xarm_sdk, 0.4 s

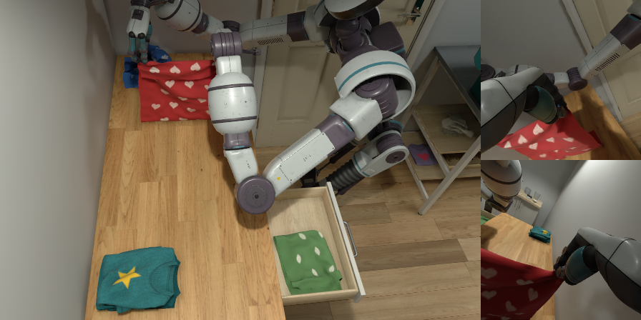R 814 -63 1150, 6 29 -96, 21 93 29, 0, tips 20 49 152, 31 59 154, 4 61 153. L 530 -66 1151, 3 -30 -95, -10 95 -30, 0, tips 21 -48 153, 29 -67 155, 7 -58 152. Base. Camera 595 1064 2019, -9 -61 -79, -100 7 5
right.set_servo_cartesian([814.2, -62.5, 1150.3, 162.9, -0.1, 167.5])
right.set_gripper_position(0)
right.move_thumb(20.3, 49.2, 151.7)
right.move_index(30.9, 58.6, 153.6)
right.move_middle(4.4, 60.5, 153.2)
left.set_servo_cartesian([530.0, -65.5, 1150.6, -162.7, 0.0, -173.9])
left.set_gripper_position(0)
left.move_thumb(21.3, -48.4, 152.7)
left.move_index(28.6, -66.7, 155.4)
left.move_middle(6.7, -57.7, 151.5)
base.move(0.0, 0.0, 0.0)

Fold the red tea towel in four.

right.set_servo_cartesian([812.5, -4.5, 1097.6, 167.4, 0.0, 167.5])
right.move_thumb(25.8, 79.1, 137.9)
right.move_index(27.6, 38.1, 143.0)
right.move_middle(6.5, 51.1, 147.9)
left.set_servo_cartesian([527.6, -8.4, 1098.5, -167.5, -0.2, -174.2])
left.move_thumb(25.8, -82.6, 136.8)
left.move_index(28.8, -40.5, 143.2)
left.move_middle(6.9, -52.2, 148.3)
base.move(-0.1, 0.0, 0.0)
